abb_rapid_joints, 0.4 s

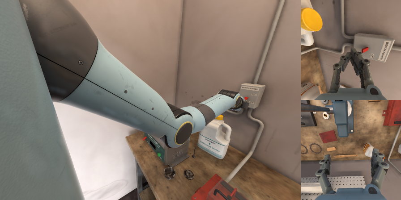R joints 58 0 57 0 -115 0, 629 -241 1275, 0 0 -100, 0 100 0, 104. L joints 44 2 54 0 -30 -88, 813 265 1257, 93 3 -36, 36 1 93, 0. Torso joints 747. Camera 118 80 1470, 49 81 -32, 86 -51 0
T_ROB_R: MoveAbsJ [58.3,0.0,57.0,0.0,-115.2,0.1], vmax, fine, tool0;
T_ROB_R: g_MoveTo 104.0;
T_ROB_L: MoveAbsJ [44.3,1.7,54.0,-0.4,-29.7,-88.4], vmax, fine, tool0;
T_ROB_L: g_MoveTo 0.0;
Set_torso [746.9];

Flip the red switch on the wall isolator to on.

T_ROB_R: MoveAbsJ [58.3,0.0,57.0,0.0,-115.3,0.1], vmax, fine, tool0;
T_ROB_L: MoveAbsJ [55.1,2.1,33.0,0.5,-17.2,-89.5], vmax, fine, tool0;
T_ROB_L: g_MoveTo 0.4;
